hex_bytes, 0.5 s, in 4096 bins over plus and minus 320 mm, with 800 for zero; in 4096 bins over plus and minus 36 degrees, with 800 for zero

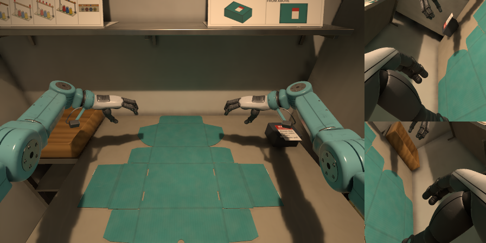R 219 383 569, -24 88 41, -90 -36 24, 73, tips 15 2 125, 21 91 125, 4 91 125. L -227 381 569, 24 88 41, -91 35 -23, 73, tips 15 -2 125, 21 -91 125, 4 -91 125. Base. Head 0 36. Camera 606, 0 58 81, 100 0 0

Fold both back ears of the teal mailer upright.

86A78B92B80381B8033C480080080080080080080080080086687992C7FE8147F73C6800800800800800800800800800800800800800800
